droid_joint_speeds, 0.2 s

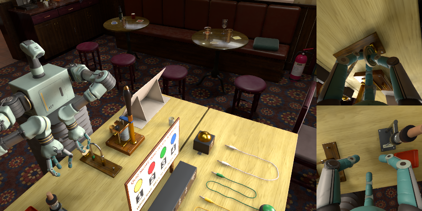R joints 95 60 -81 125 -138 117 -25, 465 -300 210, 33 -6 -94, -62 -77 -16, 53, tips 0 -34 146, 30 17 147, -30 17 146. L joints 104 -7 -113 121 -131 88 -74, 350 -78 79, 31 0 -95, -95 0 -31, 15, tips 0 12 147, 16 -9 147, -13 -8 147. Torso joints 317. Base. Camera 1240 -676 1085, -43 68 -59, 86 51 -3

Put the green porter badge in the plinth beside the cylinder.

[0.00, 0.00, 0.00, 0.00, 0.00, 0.00, 0.00, 0.62, 0.000, 0.000, 0.000, 0.000, 0.000, 0.000, 0.000, 0.000, 0.000, 0.00, 0.00, 0.00, 0.00, 0.00, 0.00, 0.00, 1.00, 0.000, 0.013, -0.001, -0.015, 0.004, 0.001, 0.002, 0.001, -0.001, 0.000, 0.000, 0.000, 0.00]
